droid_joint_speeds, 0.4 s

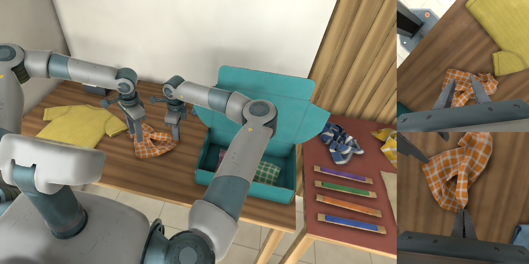R joints 101 18 -101 91 -80 82 -19, 626 -35 24, 1 0 -100, 100 0 1, 2. L joints 116 29 -111 110 109 -75 38, 547 109 74, 0 0 -100, 60 80 0, 46. Torso joints 530. Base. Camera -126 -287 840, 70 15 -70, 24 -97 3

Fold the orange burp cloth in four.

[0.00, 0.00, 0.00, 0.00, 0.00, 0.00, 0.00, 0.99, -0.08, -0.04, 0.06, 0.10, -0.08, 0.01, -0.36, 0.64, 0.000, 0.000, 0.000, 0.000]
